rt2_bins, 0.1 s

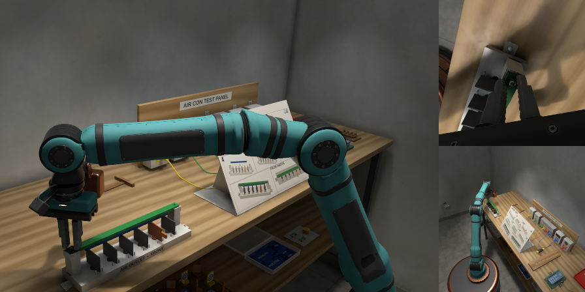R 470 722 97, -1 0 -100, 75 66 -1, 16. Base. Camera -306 1039 649, 67 -65 -36, -67 -74 6

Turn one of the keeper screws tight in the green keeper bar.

0 127 128 128 129 128 169 218 128 128 128
